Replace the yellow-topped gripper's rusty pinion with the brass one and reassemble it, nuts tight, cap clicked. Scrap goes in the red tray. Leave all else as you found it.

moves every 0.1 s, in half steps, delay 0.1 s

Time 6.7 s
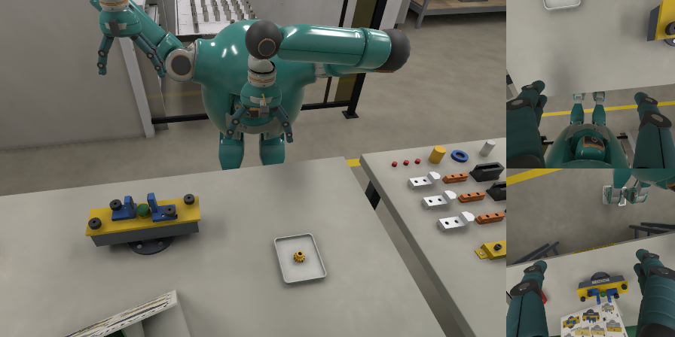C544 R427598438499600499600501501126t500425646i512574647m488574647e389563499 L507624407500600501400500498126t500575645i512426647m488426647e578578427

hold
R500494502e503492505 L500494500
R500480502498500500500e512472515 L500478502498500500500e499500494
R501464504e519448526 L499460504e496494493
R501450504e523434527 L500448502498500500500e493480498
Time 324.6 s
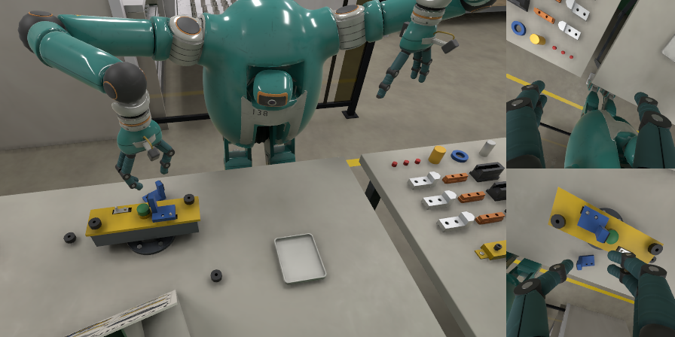C544 R443634381498600499416498446050t500466646i512533647m488533647e388572429 L593599428500600500419500441126t500575645i512426647m488426647e646560477

R481550545498614500500
R481550545500612500500
R481548545500608500500
R483542539500598500500
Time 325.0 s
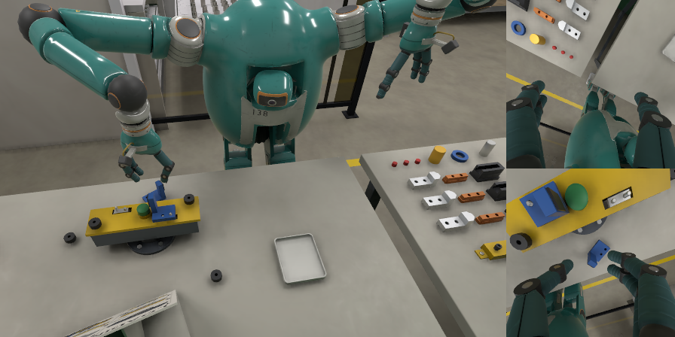C544 R439645392498600501403498526050t500466646i512533647m488533647e384571436 L593599428500600500419500441126t500575645i512426647m488426647e646560477

R484536533500584500500
R488534525500562502500
R493530517500538502500
R496518506500520500500
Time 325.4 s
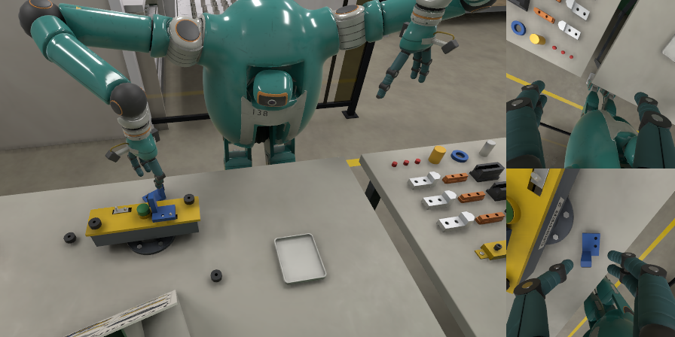C544 R436653398498600502431497572050t500466646i512533647m488533647e382570442 L593599428500600500419500441126t500575645i512426647m488426647e646560477

hold
R500500500
hold
R500504500
R500520498500498500500
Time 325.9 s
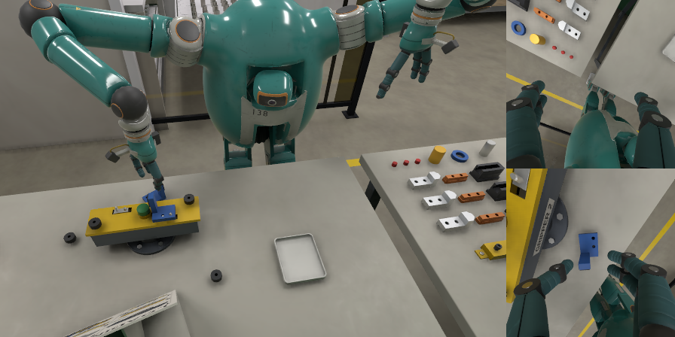C544 R436654399498600502435498576050t500466646i512533647m488533647e382570442 L593599428500600500419500441126t500575645i512426647m488426647e646560477

R500540498
R500554498500498500500
R500560498500496500500
R500554500
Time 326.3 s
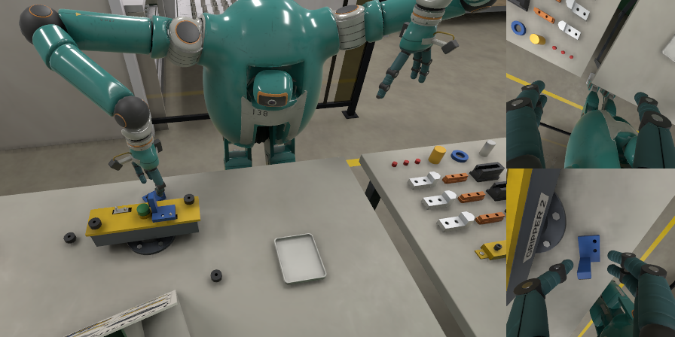C544 R436662398498600502434498575050t500466646i512533647m488533647e382574439 L593599428500600500419500441126t500575645i512426647m488426647e646560477

R500542500t500505500i500496500m500495500
R500524500t500512500i500489500m500488500
Rt500506499i500496499m500496499e504498494
Rt500512497i500492498m500492498
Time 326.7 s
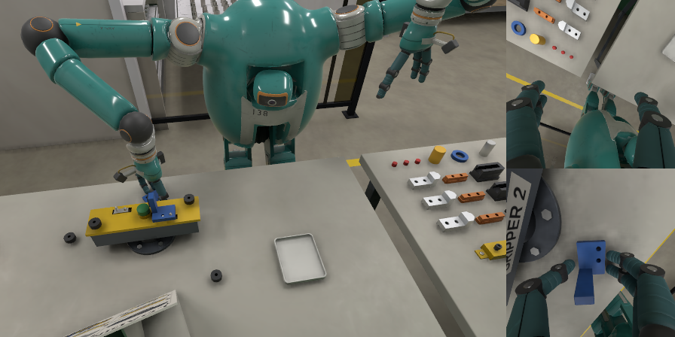C544 R436670398499600501433499574043t500469646i512529647m488528647e383578436 L593599428500600500419500441126t500575645i512426647m488426647e646560477

Rt500521494i500486496m500486496
Rt500521494i500485496m500485496
R496504504
R496496504
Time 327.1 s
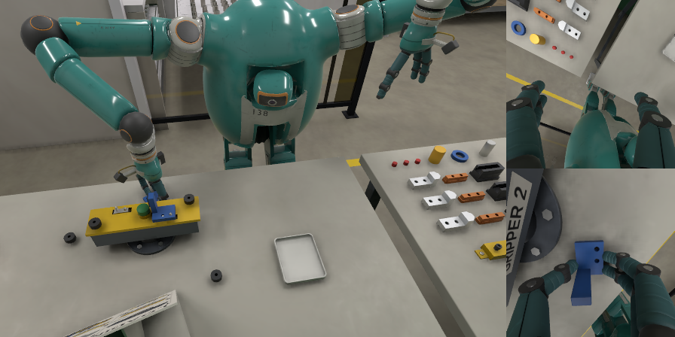C544 R436670398499600501433499574034t500473645i512524646m488524646e383577436 L593599428500600500419500441126t500575645i512426647m488426647e646560477

R496486504
R500472500i500486496
R500468500
R500478500
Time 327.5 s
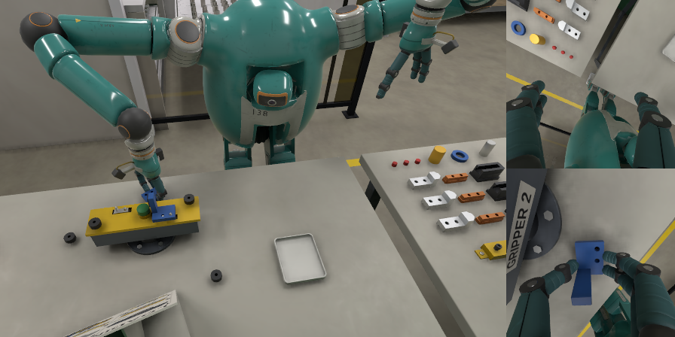C544 R436666398499600502433498575034t500474645i512525646m488524646e383576437 L593599428500600500419500441126t500575645i512426647m488426647e646560477

R500492500
hold
hold
R500474494500504500500
R497446484500508500500
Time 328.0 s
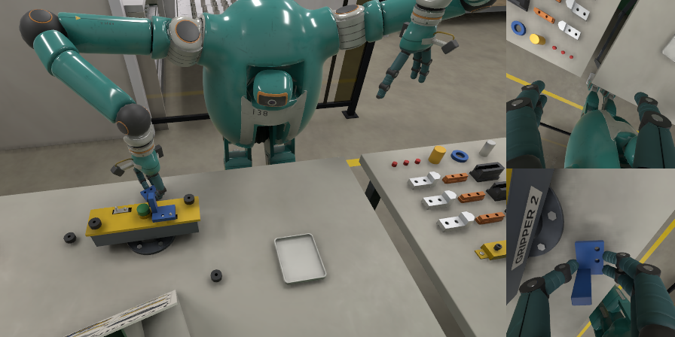C544 R436665398498600502433498575034t500474645i512525646m488524646e383575438 L593599428500600500419500441126t500575645i512426647m488426647e646560477

R489422459500520500500
R485408435502532498500
R482402423502540498500
R480408421502542498500
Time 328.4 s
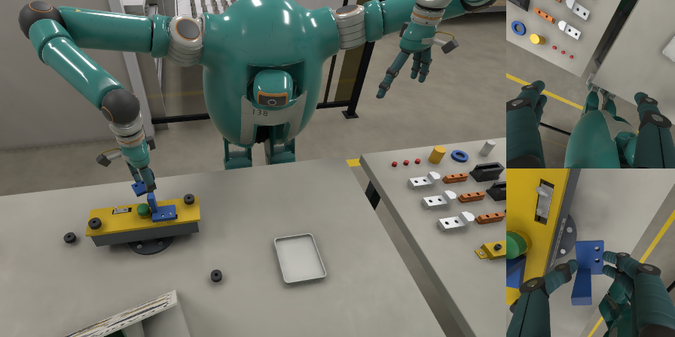C544 R434649390499600502445498583033t500474645i512525646m488524646e383571439 L593599428500600500419500441126t500575645i512426647m488426647e646560477

R482430425500538500500
R485458433500534500500
R488502447500526500500
R489540465500518500500
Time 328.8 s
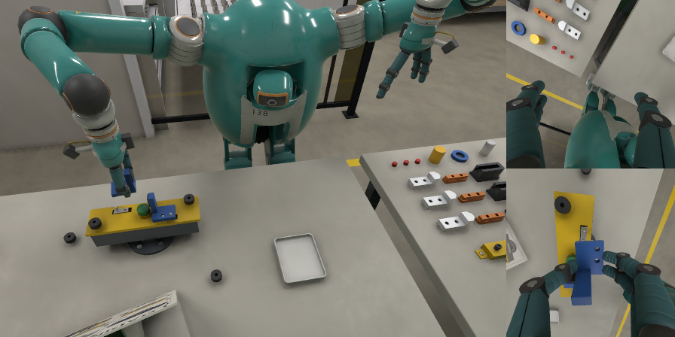C544 R430634374501600503471498596033t500474645i512525646m488524646e386572433 L593599428500600500419500441126t500575645i512426647m488426647e646560477

R495554482500510500500
R497548492
R500528498
R500510500498500500500
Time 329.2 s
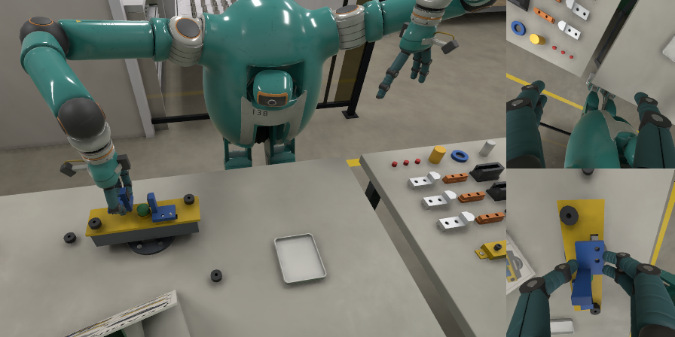C544 R429643369502600503480497598033t500474645i512525646m488524646e387576429 L593599428500600500419500441126t500575645i512426647m488426647e646560477

hold
hold
hold
hold
R500500500500500504500
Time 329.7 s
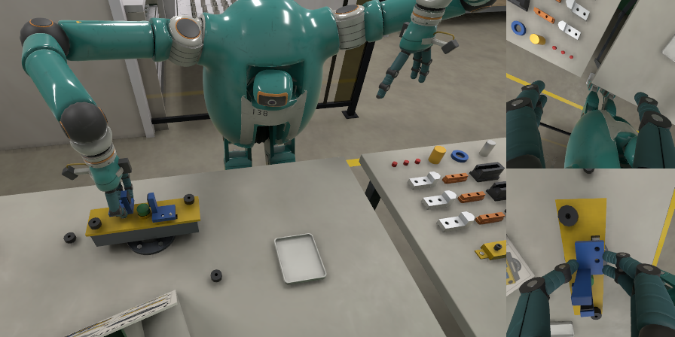C544 R429645369502600502480498598033t500474645i512525646m488524646e387576429 L593599428500600500419500441126t500575645i512426647m488426647e646560477

R500502500500500506500
R500504500
R500506500
R500508500
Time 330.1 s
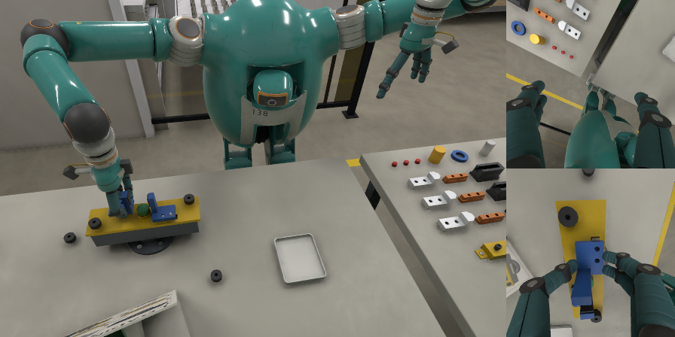C544 R428645369499600503480497598033t500474645i512525646m488524646e387577428 L593599428500600500419500441126t500575645i512426647m488426647e646560477

R500510500
R500512500
R500512500
R500510500
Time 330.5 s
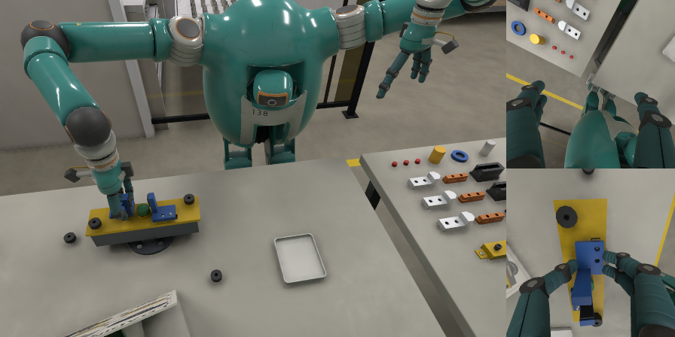C544 R428647369499600503480497598033t500474645i512525646m488524646e387577428 L593599428500600500419500441126t500575645i512426647m488426647e646560477

R502508500
R502508500
R500508500
hold
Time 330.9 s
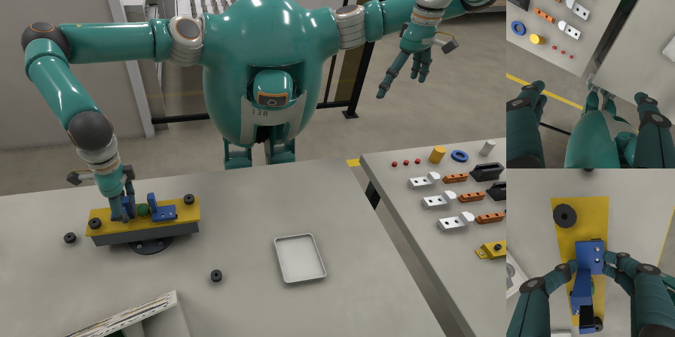C544 R428649369499600503480497598033t500474645i512525646m488524646e387578427 L593599428500600500419500441126t500575645i512426647m488426647e646560477

hold
R500502500t500526489i500479493m500480493
R500500500t500521492i500484495m500484495
Rt500507498i500494499m500494499
Rt500499500i500501500m500501500
Rt500498500i500502500m500502500
Rt500497500i500503500m500503500
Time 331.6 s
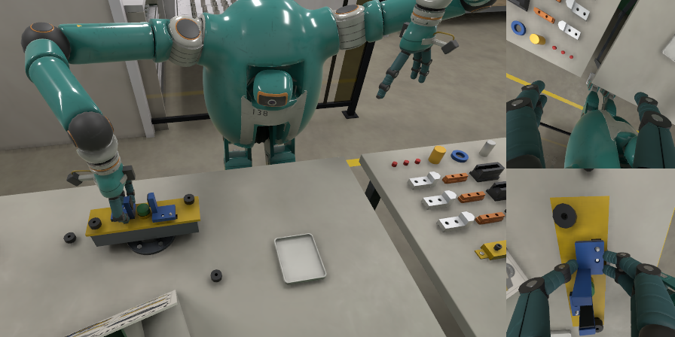C544 R428649369499600503480497598035t500473645i512525646m488525646e387578428 L593599428500600500419500441126t500575645i512426647m488426647e646560477

Rt500496500i500504500m500504500
Rt500494500i500506500m500506500
Rt500493500
hold
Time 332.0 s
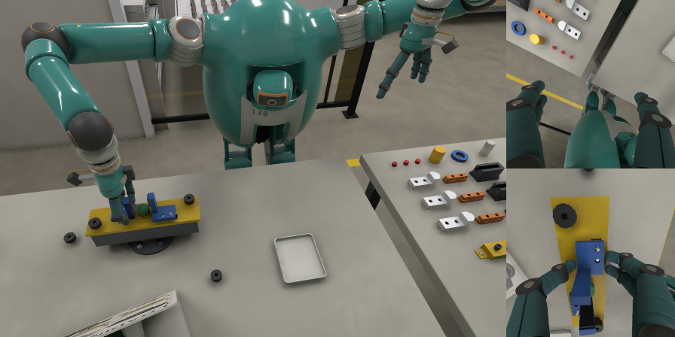C544 R429649369499600503480497598044t500469645i512530646m488530646e387578427 L593599428500600500419500441126t500575645i512426647m488426647e646560477

Rt500496500
R500496500t500500501
R500476500e502484502
R502448500t500504500i500496500m500496500
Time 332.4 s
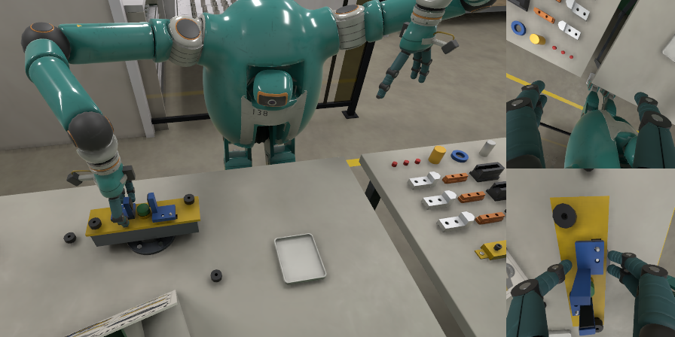C544 R428649369499600503480497598052t500464645i512533646m488532646e387578428 L593599428500600500419500441126t500575645i512426647m488426647e646560477

R508418495t500507500m500495500
R515404491t500505500i500496500
R531412482500502500500t500505500i500496500m500495500
R548434472500504500500t500505500i500496500m500496500
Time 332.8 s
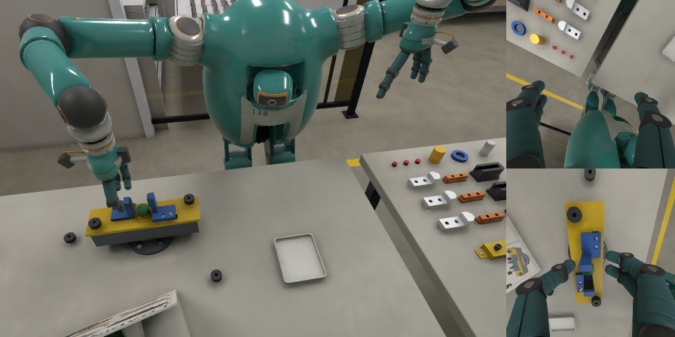C544 R430634368499600502480498598043t500470646i512529646m488529646e388574428 L593599428500600500419500441126t500575645i512426647m488426647e646560477

R569474461500506500500t500501500i500500501m500499500
R583510450500508500500t500508498i500495499m500494499
R588542447500508500500t500501500i500498500m500499500
R588562447498506500500t500507498i500494499m500495499
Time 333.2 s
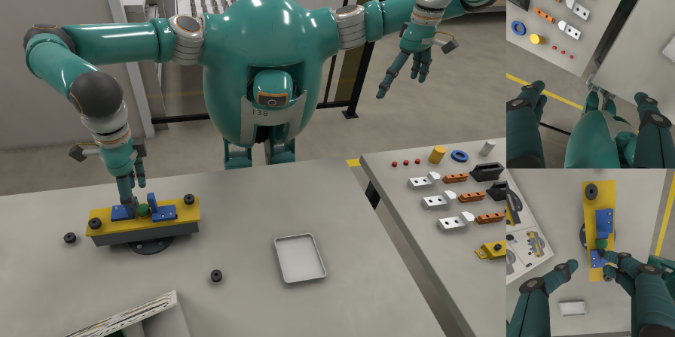C544 R444627360499600502484498599035t500474645i512527647m488525646e397576415 L593599428500600500419500441126t500575645i512426647m488426647e646560477

R587574450498506500500t500498501i500500501m500501501
R583578452498508500500
R583578454498508498500
R581576454496506498500
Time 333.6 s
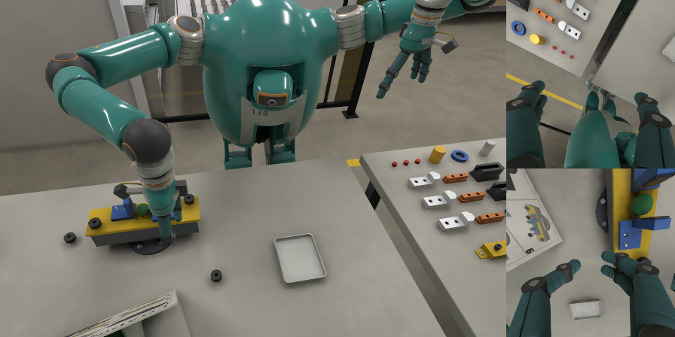C544 R463641349499600502489498599031t500476645i512524647m488523647e411585401 L593599428500600500419500441126t500575645i512426647m488426647e646560477

R573570457496504500500m500501500
R561562463498504500500
R544550475498504500500
R527538484
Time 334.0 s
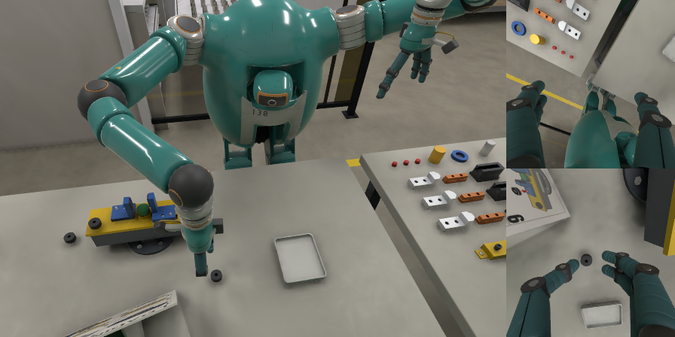C544 R478657339500600501493499600033t500475646i512524647m488524647e427594392 L593599428500600500419500441126t500575645i512426647m488426647e646560477

R512520493
R502508498
hold
hold
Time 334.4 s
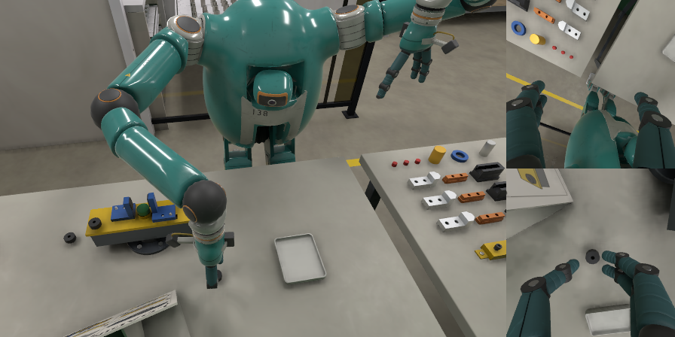C544 R482662337500600500494500600033t500475646i512524647m488524647e431596391 L593599428500600500419500442126t500575645i512426647m488426647e646560477

R502516504
R504530504500502498500
R504536504e500510498
R502528500t500505500i500495500m500495500e502506498
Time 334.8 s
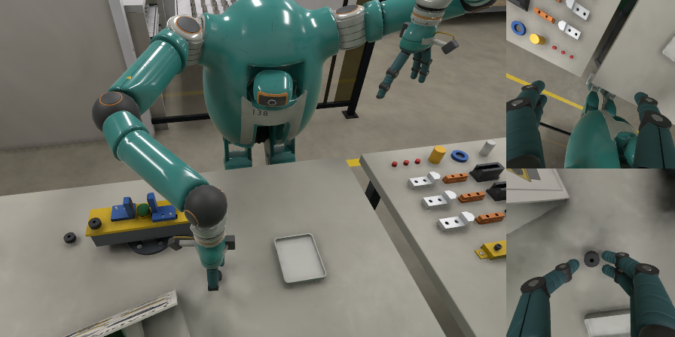C544 R483666338500600500495500600033t500475646i512524647m488524647e431598391 L593599428500600500419500441126t500575645i512426647m488426647e646560477

R502516500t500510500i500494500m500494500
Rt500505500i500494500m500494500
Rt500506500i500494500m500494500
Rt500501499i500498499m500499499
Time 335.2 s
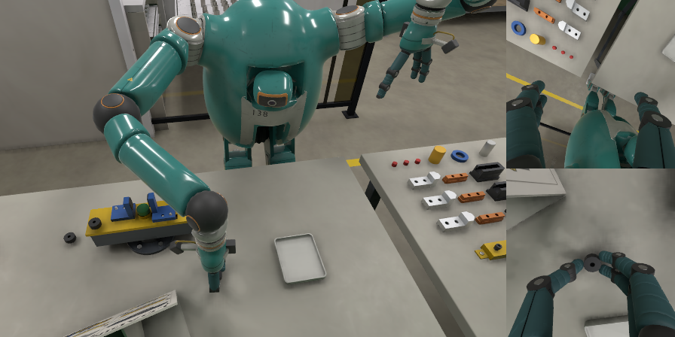C544 R483669338500600500495500600021t500481646i512519647m488519647e432599391 L593599428500600500419500441126t500575645i512426647m488426647e647560477

Rt500510496i500493497m500494497
Rt500517492i500487495m500488495
Rt500522490i500483493m500485494
hold
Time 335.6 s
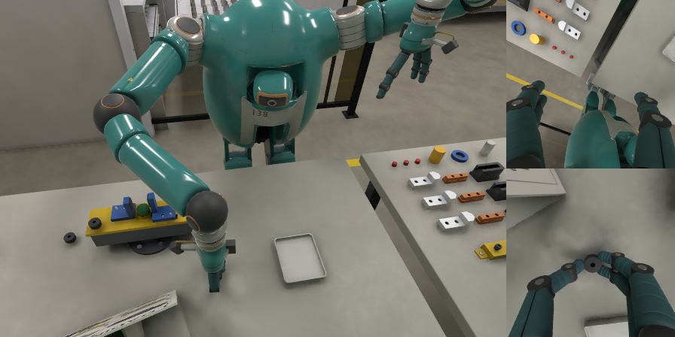C544 R483669338500600500495500600016t500484644i512518647m488517646e432599391 L593599428500600500419500441126t500575645i512426647m488426647e647560477

R500492500t500518492m500486495
R500482500
R500474500
R498474500
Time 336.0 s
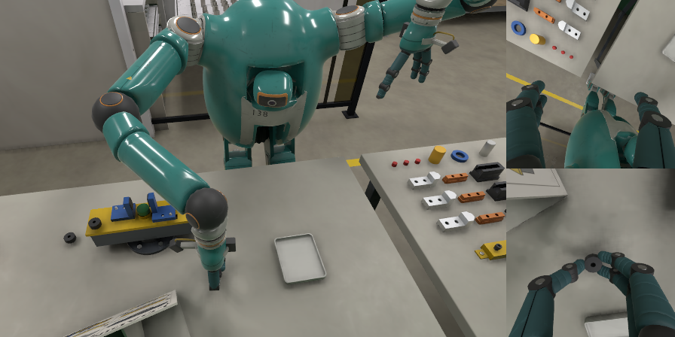C544 R483667338501600500495500600015t500485644i512518646m488516646e431598391 L593599428500600500419500441126t500575645i512426647m488426647e647560477

R498484500
R500494500
hold
hold
R491476509500496500500
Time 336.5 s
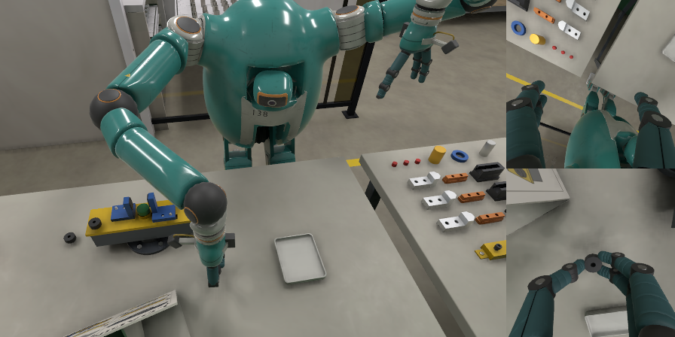C544 R483664338501600500495500600015t500485644i512518646m488516646e431596391 L593599428500600500419500441126t500575645i512426647m488426647e647560477

R478450522500492502500
R457426541502488502500
R442416560504486502500
R433408567502482502500t500519491i500482493m500486495
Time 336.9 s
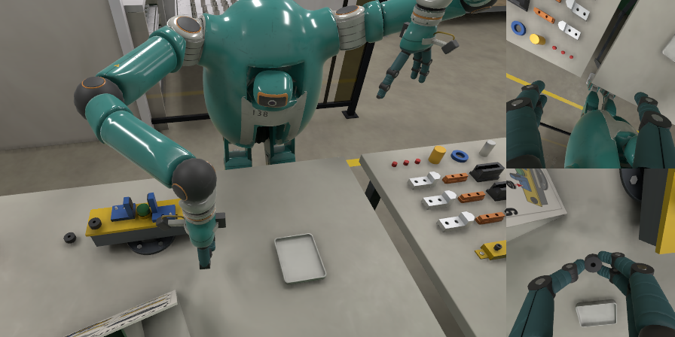C544 R476652344500600501488499599015t500485644i512518646m488516646e424591393 L593599428500600500419500441126t500575645i512426647m488426647e647560477

R431410569502482502500t500522489i500480491m500484493
R435426567504482502500t500524487i500477490m500481492
R440452561506482502500t500525487m500480492
R451496548504486502500i500477490m500481492
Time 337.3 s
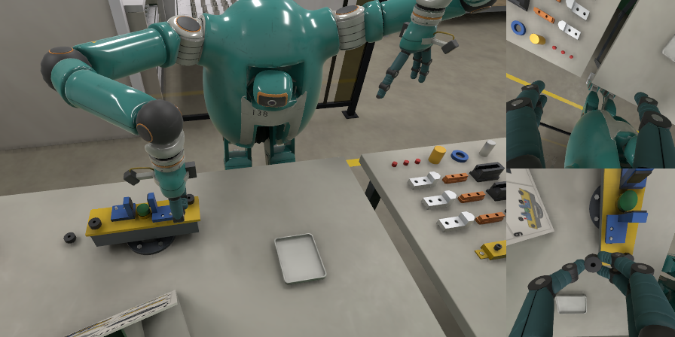C544 R462635359498600502475498597015t500485644i512518646m488516645e407581404 L593599428500600500419500441126t500575645i512426647m488426647e647560477

R464534533504492502500
R479550520502496500500t500523488i500478491m500483493
R493548509502498500500t500517492i500483493m500488495
R498530502
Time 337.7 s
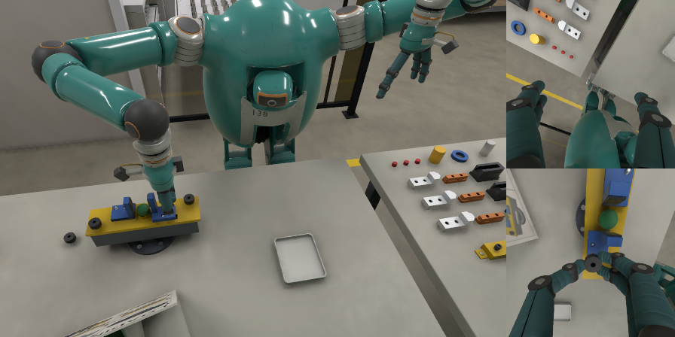C544 R455641365498600503470496595015t500485644i512518646m488516645e400581411 L593599428500600500419500441126t500575645i512426647m488426647e647561477

hold
hold
R500500500
hold
R500502498496500498500
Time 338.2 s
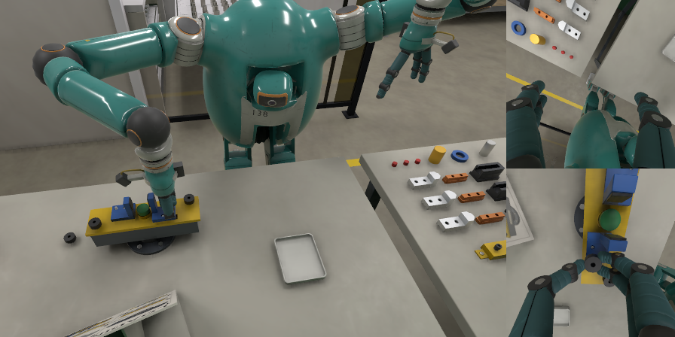C544 R455644365497600504470496595015t500485644i512518646m488516646e400582410 L593599428500600500419500441126t500575645i512426647m488426647e647560477

R500502498494500496500
R500502500
R500504500t500516493i500484494m500489496
R500508500t500514495i500486495m500490497
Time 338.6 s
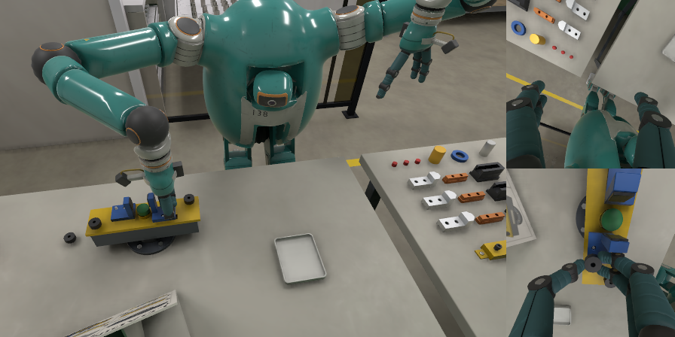C544 R455644365499600501469499595015t500485644i512518646m488516646e398582412 L593599428500600500419500441126t500575645i512426647m488426647e647560477

R500510500498504500500t500512495i500487495m500492497
R498508500498526498500t500511496i500488496m500493498
R496504500498554498500i500489496
R496504500500584498500t500512495i500488496
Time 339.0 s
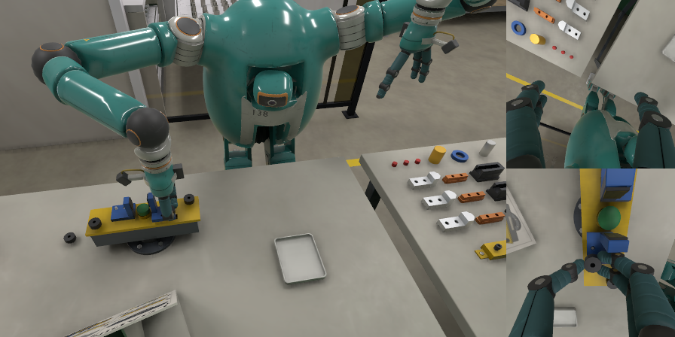C544 R455646365500600500482500598016t500484645i512518646m488516646e398583412 L593599428500600500419500441126t500575645i512426647m488426647e647560477

R498504500500604500500t500513495m500492498e500490502
R498504502500612500500
R498504502500612500500
R500504502500606500500t500512495i500489496m500493498
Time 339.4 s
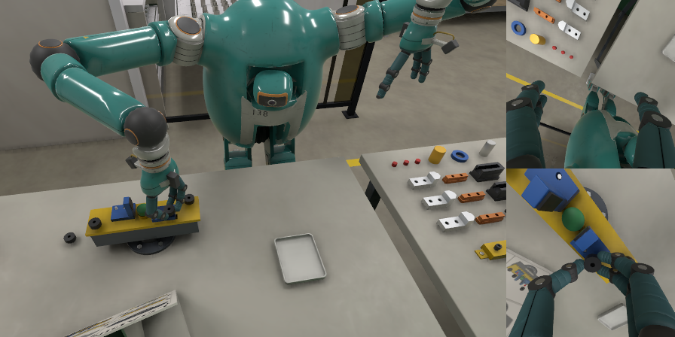C544 R455646365500600499554500584016t500484645i512518646m488516646e397581413 L593599428500600500419500441126t500575645i512426647m488426647e646560477

R500502502500594500500t500509497i500492498m500495499
R500502502500566500500t500503499i500497499m500498499
R500504502502540500500t500499500i500501500m500501500
R502504502502518500500t500498500i500502500m500502500
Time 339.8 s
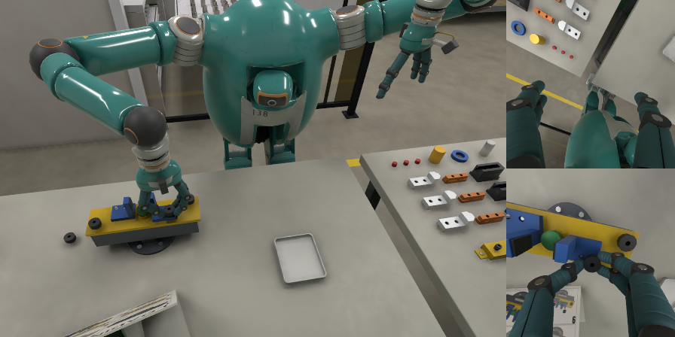C544 R455646366500600499592500540018t500482645i512518646m488516646e397581413 L593599428500600500419500441126t500575645i512426647m488426647e646560477

R502504500500502500500t500498500i500504500m500503500
R500502500500478500500t500497500i500505500m500505500
R500498500500452500500t500494499i500505500m500506500
R500496498500422500500t500495500i500503500
